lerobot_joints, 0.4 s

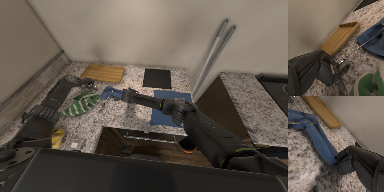R joints 55 -7 -87 65 19 -70 76, 519 153 936, 1 0 -100, 99 12 1, 0, tips 14 38 102, 18 50 105, 3 46 104, -10 44 102, -24 45 92. L joints 38 46 -29 46 80 -44 -41, 603 486 939, 8 -2 -100, -97 22 -8, 0, tips 15 -32 91, 16 -45 91, 6 -38 53, -8 -36 47, -18 -35 43. Torso joints 880. Base. Head 6 54. Camera 127 11 1540, 58 6 -81, 10 -100 0
{"right_j1.pos": 55.0, "right_j2.pos": -7.4, "right_j3.pos": -86.9, "right_j4.pos": 65.0, "right_j5.pos": 18.6, "right_j6.pos": -69.7, "right_j7.pos": 75.9, "right_grip.pos": 0, "right_thumb_x.pos": 13.6, "right_thumb_y.pos": 38.5, "right_thumb_z.pos": 102.1, "right_index_x.pos": 17.6, "right_index_y.pos": 50.3, "right_index_z.pos": 105.0, "right_middle_x.pos": 2.9, "right_middle_y.pos": 46.0, "right_middle_z.pos": 104.0, "right_ring_x.pos": -10.4, "right_ring_y.pos": 43.5, "right_ring_z.pos": 102.3, "right_little_x.pos": -23.7, "right_little_y.pos": 44.8, "right_little_z.pos": 92.0, "left_j1.pos": 38.1, "left_j2.pos": 46.2, "left_j3.pos": -28.6, "left_j4.pos": 46.1, "left_j5.pos": 79.9, "left_j6.pos": -44.3, "left_j7.pos": -41.0, "left_grip.pos": 0, "left_thumb_x.pos": 14.6, "left_thumb_y.pos": -32.4, "left_thumb_z.pos": 90.8, "left_index_x.pos": 15.8, "left_index_y.pos": -44.8, "left_index_z.pos": 91.3, "left_middle_x.pos": 5.7, "left_middle_y.pos": -37.8, "left_middle_z.pos": 53.0, "left_ring_x.pos": -8.5, "left_ring_y.pos": -35.9, "left_ring_z.pos": 46.8, "left_little_x.pos": -18.2, "left_little_y.pos": -34.8, "left_little_z.pos": 43.1, "t1.pos": 879.9, "forward.pos": 0.0, "left.pos": 0.0, "turn_left.pos": 0.0, "pan.pos": 5.7, "tilt.pos": 54.3}

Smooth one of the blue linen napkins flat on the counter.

{"right_j1.pos": 54.8, "right_j2.pos": -5.1, "right_j3.pos": -86.8, "right_j4.pos": 68.2, "right_j5.pos": 18.4, "right_j6.pos": -70.6, "right_j7.pos": 76.1, "right_grip.pos": 0, "right_thumb_x.pos": 13.7, "right_thumb_y.pos": 44.4, "right_thumb_z.pos": 99.7, "right_index_x.pos": 17.1, "right_index_y.pos": 42.4, "right_index_z.pos": 102.2, "right_middle_x.pos": 3.1, "right_middle_y.pos": 43.7, "right_middle_z.pos": 103.1, "right_ring_x.pos": -10.4, "right_ring_y.pos": 44.0, "right_ring_z.pos": 102.3, "right_little_x.pos": -23.6, "right_little_y.pos": 44.8, "right_little_z.pos": 92.0, "left_j1.pos": 38.1, "left_j2.pos": 46.2, "left_j3.pos": -28.6, "left_j4.pos": 46.2, "left_j5.pos": 79.9, "left_j6.pos": -44.3, "left_j7.pos": -40.9, "left_grip.pos": 0, "left_thumb_x.pos": 15.9, "left_thumb_y.pos": -43.3, "left_thumb_z.pos": 85.5, "left_index_x.pos": 18.7, "left_index_y.pos": -32.9, "left_index_z.pos": 82.3, "left_middle_x.pos": 5.7, "left_middle_y.pos": -37.8, "left_middle_z.pos": 53.0, "left_ring_x.pos": -8.6, "left_ring_y.pos": -36.0, "left_ring_z.pos": 46.4, "left_little_x.pos": -17.9, "left_little_y.pos": -34.8, "left_little_z.pos": 43.3, "t1.pos": 879.9, "forward.pos": 0.1, "left.pos": 0.0, "turn_left.pos": 0.0, "pan.pos": 5.7, "tilt.pos": 54.3}
